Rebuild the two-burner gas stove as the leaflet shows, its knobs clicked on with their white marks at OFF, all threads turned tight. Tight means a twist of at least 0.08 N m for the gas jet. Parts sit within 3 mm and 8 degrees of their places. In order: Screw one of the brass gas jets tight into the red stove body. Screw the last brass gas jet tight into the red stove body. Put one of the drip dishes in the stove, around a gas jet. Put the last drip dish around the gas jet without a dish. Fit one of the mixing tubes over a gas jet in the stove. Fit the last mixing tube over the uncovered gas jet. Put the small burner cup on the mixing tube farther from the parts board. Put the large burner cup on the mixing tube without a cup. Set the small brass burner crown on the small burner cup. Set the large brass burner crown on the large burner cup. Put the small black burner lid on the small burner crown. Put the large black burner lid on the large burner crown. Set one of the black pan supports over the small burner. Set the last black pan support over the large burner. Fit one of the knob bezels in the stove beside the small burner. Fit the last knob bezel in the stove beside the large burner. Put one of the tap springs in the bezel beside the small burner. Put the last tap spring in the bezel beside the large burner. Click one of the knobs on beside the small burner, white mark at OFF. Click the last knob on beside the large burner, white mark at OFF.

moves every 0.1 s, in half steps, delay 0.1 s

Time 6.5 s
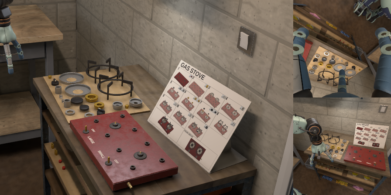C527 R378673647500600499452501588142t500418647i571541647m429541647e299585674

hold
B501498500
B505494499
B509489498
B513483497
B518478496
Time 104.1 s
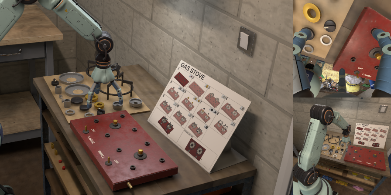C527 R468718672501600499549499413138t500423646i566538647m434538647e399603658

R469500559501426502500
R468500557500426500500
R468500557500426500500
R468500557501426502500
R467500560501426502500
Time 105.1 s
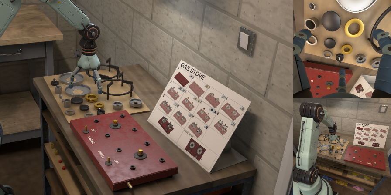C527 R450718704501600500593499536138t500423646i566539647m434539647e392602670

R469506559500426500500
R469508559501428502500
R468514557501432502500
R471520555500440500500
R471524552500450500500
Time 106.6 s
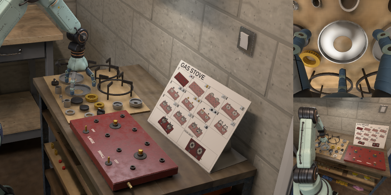C527 R436734730501600500519500598138t500423646i566539647m434539647e393610686

R500510500
R501520502
R501524502
R501520502
R500512500
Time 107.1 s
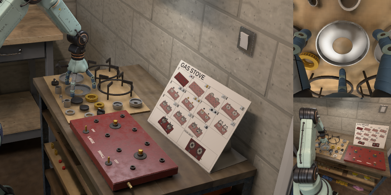C527 R436738731501600500519500598138t500423646i566539647m434539647e395613688

hold
hold
Rt500506500i496498500m504497500
hold
Rt500505500i497498500m504497500
Rt500502500i497498500m504498500
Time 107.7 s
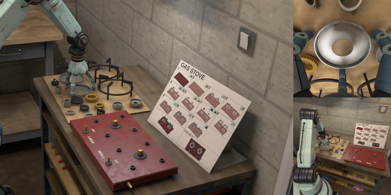C527 R436739731501600500519500598126t500429646i562536647m438535647e395613688

Rt500502500i497498500m504498500
Rt500502500i497498500m504498500
Rt500503500i497498500m504498500
Rt500503500i501500500m500501500
Rt500501501i497499501m504498501
Rt500506502i489494502m511493502
Rt500512502i481489502m519489502
Rt500514501i480489501m520489501
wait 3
R500480500
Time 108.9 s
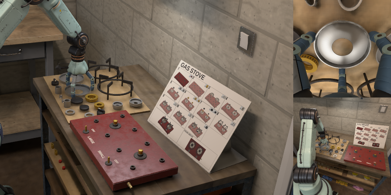C527 R436739731501600500519500598117t500433647i559534647m443533647e395613688

R500458497
R505440485
R516430470
R528432449
R536442432
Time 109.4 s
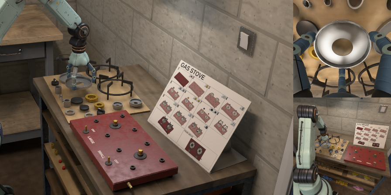C527 R440723724501600500519500598117t500433647i558534647m443533647e390605679

R544458419500498500500
R549472413
R551482406498498501500
R552488404498496501500
R552496407
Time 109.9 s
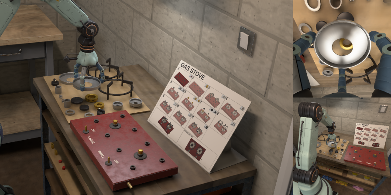C527 R453716700500600500517500599117t500433647i558534647m443533647e392601667

R552498407499498498500
R551500406499498498500
R549500404499496498500
R549500407
R552500407499498498500
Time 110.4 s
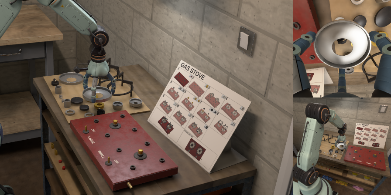C527 R466716673500600500514500599117t500433647i558534647m443533647e397602658

R552500407499496498500
R551500406
R551498406499498498500
R551500406497498500500
R551500406497496500500
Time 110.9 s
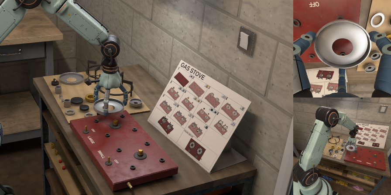C527 R480716647500600500511500599117t500433647i558534647m443533647e406607648

R552500407
R550500409499498498500
R549500407499496498500
R551500406m520491500
R551500406500498500500
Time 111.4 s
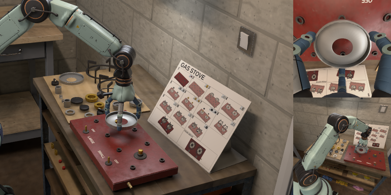C527 R494716621500600500508500600117t500433647i559534647m443533647e416617637

R552502404
R550506409499498498500
R549510410
R546512415500498497500
R536518434
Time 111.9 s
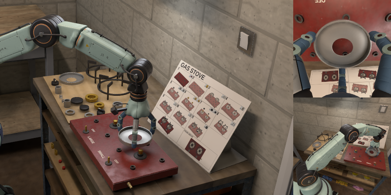C527 R507717596500600500506500600117t500433647i559533647m443533647e427636622

R524526455
R513530478
R503530495
R500518500
hold
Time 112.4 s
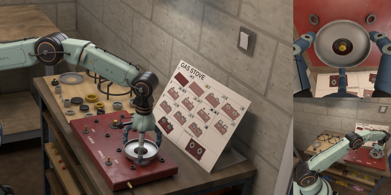C527 R511724590501600500506500600117t500433647i559533647m443533647e430645618

R500500500
hold
R500500500i479490501m519490501
R500510500499500498500
R498520501
R498518501
R500514500
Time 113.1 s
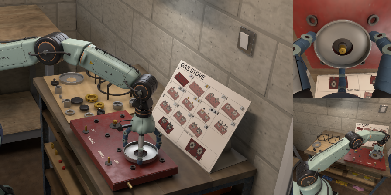C527 R511727590502600499506501600117t500433647i559534647m443533647e430645619

hold
R500502500
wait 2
Rt500506500i490495501m510495501
Rt500499500i500500501m500500501
Rt500498500i502501500m498501500
Rt500496500i503502500m497502500
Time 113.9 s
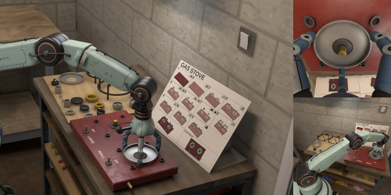C527 R511729590501600499506501600121t500432647i560535647m442533647e430646619

Rt500493500i506504500m493504500
hold
Ri502501500
hold
hold
